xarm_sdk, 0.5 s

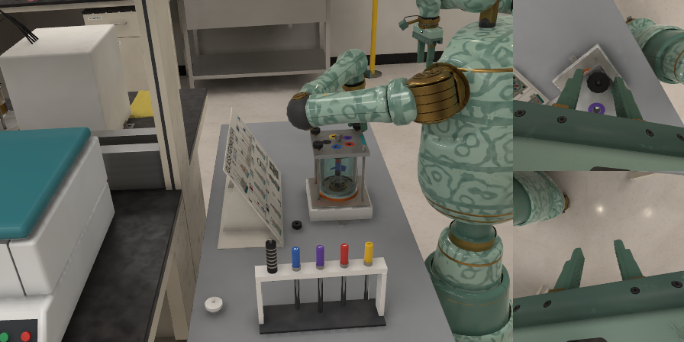R 389 -368 342, 0 0 -100, 87 -49 0, 44. L 397 8 246, -1 -17 -98, -99 11 -1, 42. Base. Camera -481 1296 982, 63 -60 -50, -72 -70 -6
right.set_servo_cartesian([388.9, -368.3, 341.7, 179.9, 0.1, 60.6])
right.set_gripper_position(341)
left.set_servo_cartesian([396.6, 7.9, 245.6, -179.6, -10.0, -96.6])
left.set_gripper_position(325)
base.move(0.0, 0.0, 0.0)

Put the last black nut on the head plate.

right.set_servo_cartesian([388.8, -368.0, 341.9, 179.9, 0.1, 60.6])
left.set_servo_cartesian([396.7, 11.6, 259.2, -179.6, -10.0, -96.5])
left.set_gripper_position(340)
